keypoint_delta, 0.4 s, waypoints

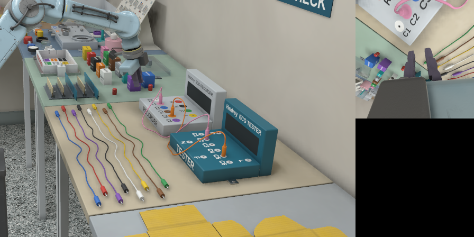R -88 539 1691, 24 96 14, -33 22 -92, 19. Base. Camera 659, 3 37 93, 100 -8 0

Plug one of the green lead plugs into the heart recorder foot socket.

R494514468446494539424497551 B500500500
